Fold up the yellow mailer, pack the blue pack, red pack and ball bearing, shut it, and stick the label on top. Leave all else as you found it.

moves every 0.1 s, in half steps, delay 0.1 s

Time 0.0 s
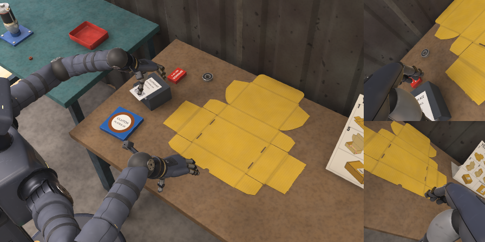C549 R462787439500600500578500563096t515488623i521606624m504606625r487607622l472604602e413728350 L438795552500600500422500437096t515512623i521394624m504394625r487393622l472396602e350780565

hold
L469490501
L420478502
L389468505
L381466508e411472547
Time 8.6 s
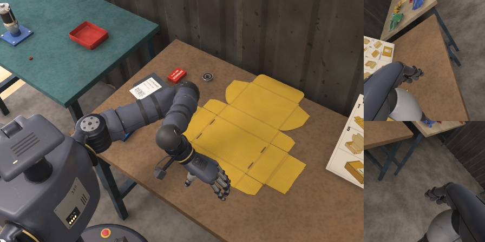C549 R450780335500600500591500459096t515488623i521606624m504606625r487607622l472604602e375756289 L489780422500600500409500541096t515512623i521394624m504394625r487393622l472396602e476765506

B568500500
B568500500
B567500501
B564500501
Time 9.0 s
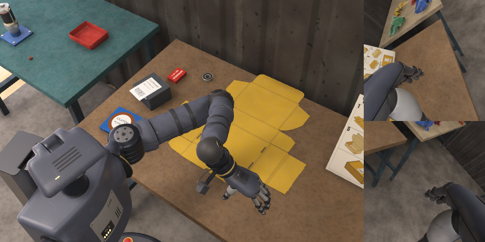C549 R478781323500600500591500459096t515488623i521606624m504606625r487607622l472604602e403756276 L517781409500600500409500541096t515512623i521394624m504394625r487393622l472396602e504765493

B560500500
B555500500
B549500500
B543500500
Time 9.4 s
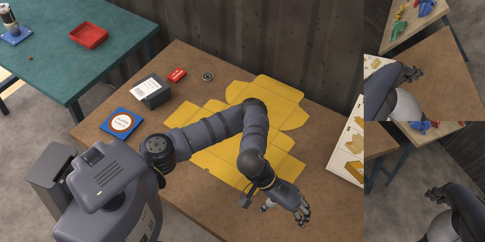C549 R503781312499600500591500459096t515488623i521606624m504606625r487607622l472604602e427756265 L542781398500600500409500541096t515512623i521394624m504394625r487393622l472396602e529765482

B536500500
B527500500
B519500500
B510500500
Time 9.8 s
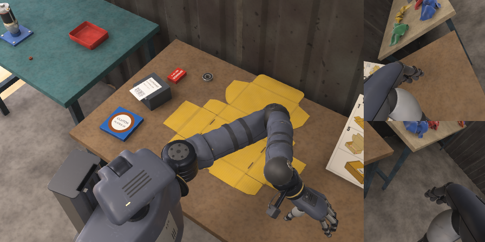C549 R518781305499600500591501459096t515488623i521606624m504606625r487607622l472604602e442756259 L557781392500600500409500541096t515512623i521394624m504394625r487393622l472396602e543765476

B503500502
B500500507
B500500514
B500500522
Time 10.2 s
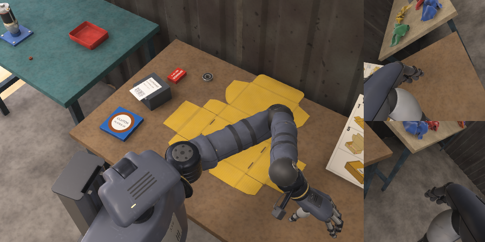C549 R521781305500600500592500460096t515488623i521606624m504606625r487607622l472604602e446756258 L559780392500600500408500540096t515512623i521394624m504394625r487393622l472396602e545765476

L502502502 B500500530
R502500502 B500500538
B499500544
B499500551
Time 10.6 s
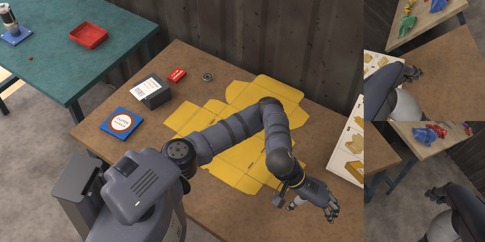C549 R529781313500600500595500468096t515488623i521606624m504606625r487607622l472604602e458756259 L559781403500600500405500532096t515512623i521394624m504394625r487393622l472396602e538765485

L500500502 B500500557
R500500502 B501500562
B500500566
B500500571
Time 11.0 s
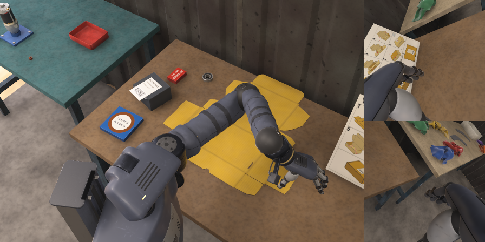C549 R541781331500600500599500485096t515488623i521606624m504606625r487607622l472604602e481756266 L555781425500600500401500515096t515512623i521394624m504394625r487393622l472396602e520765502

L498498502 B500500575
R500498502 B500500577
B500500579
B500500581
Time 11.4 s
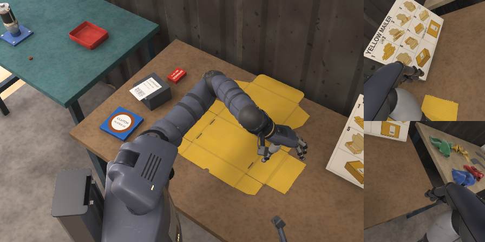C549 R553781358500600500600500508096t515488623i521606624m504606625r487607622l472604602e509756281 L545781452500600500400500492096t515512623i521394624m504394625r487393622l472396602e494765520

B500500582
B500500582
B500500581
B500500579
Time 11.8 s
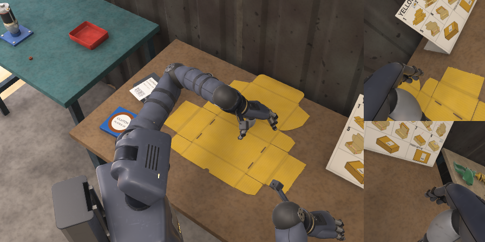C549 R559781389500600500595500532096t515488623i521606624m504606625r487607622l472604602e536756304 L527781479500600500405500468096t515512623i521394624m504394625r487393622l472396602e461765531

B500500576
B500500572
B500500568
R500500498 B500500564
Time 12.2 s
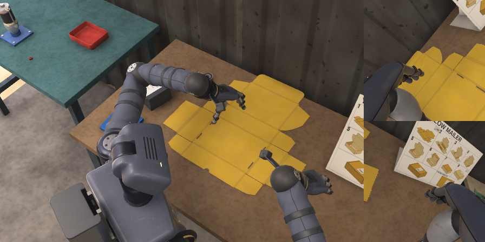C549 R557781419500600500584500554096t515488623i521606624m504606625r487607622l472604602e554756331 L505781499500600500416500446096t515512623i521394624m504394625r487393622l472396602e428765534

B500500559
B500500554
B500500547
R500500498 B500500540
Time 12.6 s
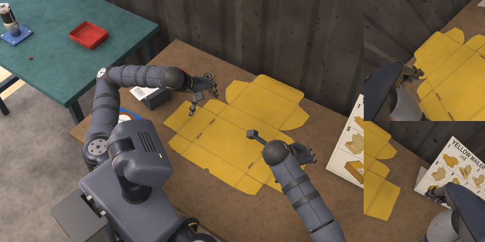C549 R550781442500600500573500568096t515488623i521606624m504606625r487607622l472604602e564756354 L485781511500600500427500432096t515512623i521394624m504394625r487393622l472396602e402765531

L502500498 B500500533
B500500526
B500500518
R501500496 L502500498 B500500510
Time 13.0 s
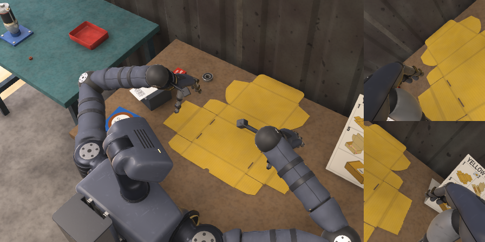C549 R544781454500600500565500576096t515488623i521606624m504606625r487607622l472604602e568756369 L472781516500600500435500424096t515512623i521394624m504394625r487393622l472396602e388765527

hold
R502500498
hold
hold
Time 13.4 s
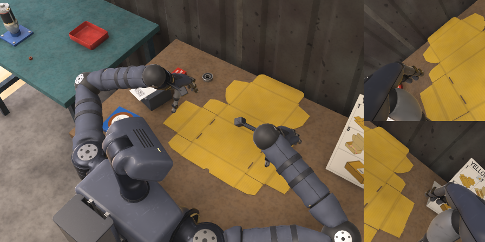C549 R544781456500600500564500577096t515488623i521606624m504606625r487607622l472604602e568756371 L470781516500600500436500423096t515512623i521394624m504394625r487393622l472396602e386765526

R496540510502490498500 L500540535499506504500
R495580519507480495500 L503580567499512508500
R494596525507476495500 L504596580498512510500
R494594525509476495500 L504596582498512510500
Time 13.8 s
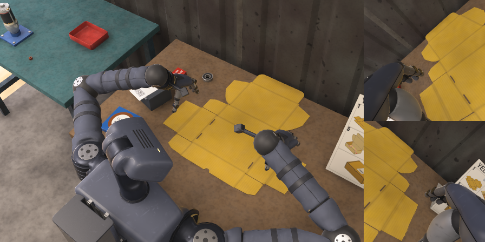C549 R543789458502600502558497581096t515488623i521606624m504606625r487607622l472604602e569761369 L471789523497600500433497426096t515512623i521394624m504394625r487393622l472396602e383769526

R494594523509476495500 L502596580500514510500
R494594521509476495500e499540482 L501596577500514510500
R494594523511476496500 L500596579500512510500e501526496
R496586522509478497500 L501590575501512508500e506516499
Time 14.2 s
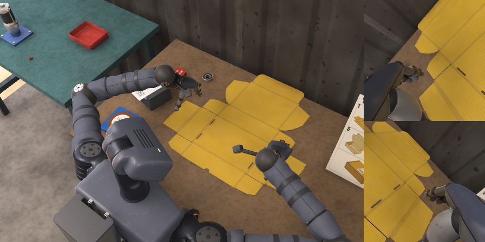C549 R542810463504600508542491590096t515488623i521606624m504606625r487607622l472604602e569771366 L471810541488599499426491433096t515512623i521394624m504394625r487393622l472396602e380778525

R496554513506486499500 L500556547501508504500e504512499
hold
hold
hold
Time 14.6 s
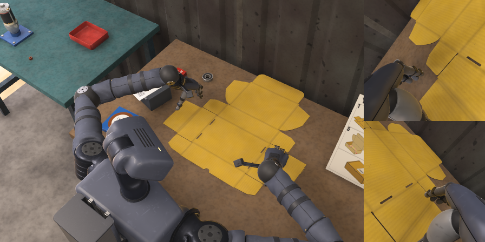C549 R541822467504599513532486594096t515488623i521606624m504606625r487607622l472604602e568776365 L472822551484599500423487438096t515512623i521394624m504394625r487393622l472396602e381780524

R500518502 L501518496
R499534506 L501534494
R499534508 L499536494502500500500
R499528506500502500500 L499530494
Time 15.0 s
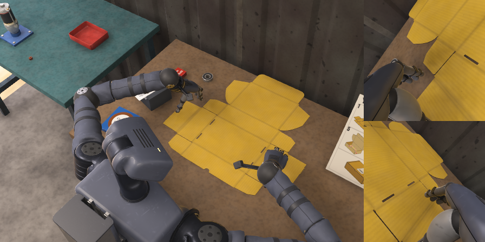C549 R541826467504599513532486594096t515488623i521606624m504606625r487607622l472604602e568778365 L472826550484599500423488437096t515512623i521394624m504394625r487393622l472396602e381782524

R500524502 L499524494
R500520502 L501518496
L502510498
L500504500
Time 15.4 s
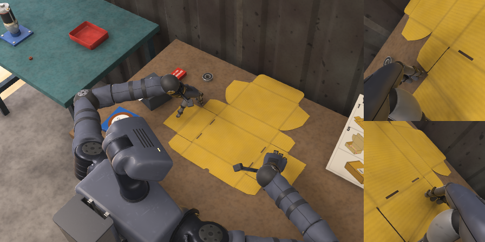C549 R541832468504599513533486594096t515488623i521606624m504606625r487607622l472604602e568781366 L471832549484599501423488437096t515512623i521394624m504394625r487393622l472396602e380784523

hold
hold
R499500508 L501500494
R498498512 L502500486
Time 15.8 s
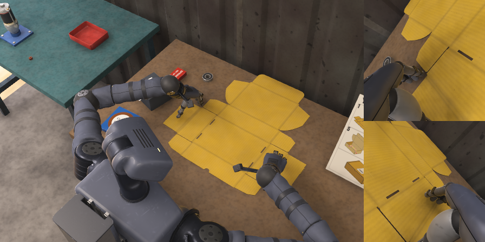C549 R541832468504599513533486594096t515488623i521606624m504606625r487607622l472604602e568781366 L472832549484599501423489437096t515512623i521394624m504394625r487393622l472396602e380784523

R504498503 L505500481
R508498487 L508500479
R512500476 L513500474
R515500470 L515500470
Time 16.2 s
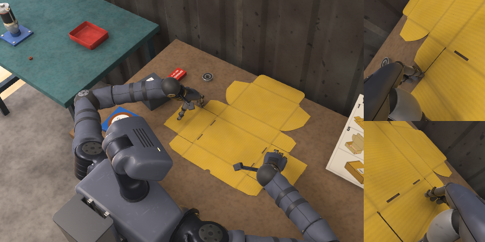C549 R542831469504599513533486594096t515488623i521606624m504606625r487607622l472604602e568781366 L473832546484599501423489437096t515512623i521394624m504393625r487393622l472396602e381785523

R515500474 L515500474m501500500
R510500479 L512500480
R505496485 L505494495i501500500
R502486488 L499486506
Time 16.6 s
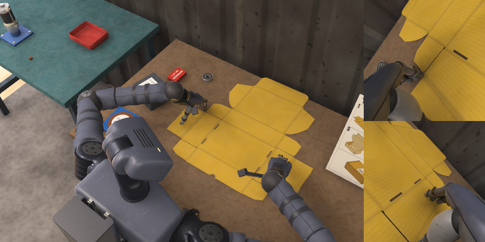C549 R544831463504599513533486594096t515488623i521606624m504606625r487607622l472604602e567780359 L475832540484599501423488437096t515512623i520394624m504393625r487393622l472396602e383785524

R502462490 L498462512
R501444492 L498444510e501472506
R501460494 L497460506
Lm499500500
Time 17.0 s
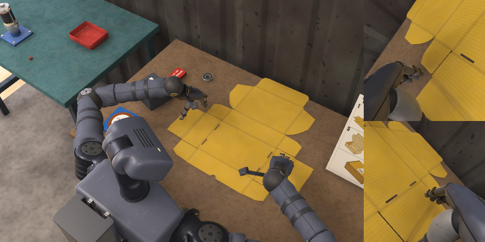C549 R545824461504599513533486593096t515488623i521606624m504606625r487607622l472604602e567776356 L475824542484599501423488437096t515512623i521394624m505393625r487393622l472396602e384782525

R500500500 L500500500
hold
hold
Li499500500m500507500r500502500
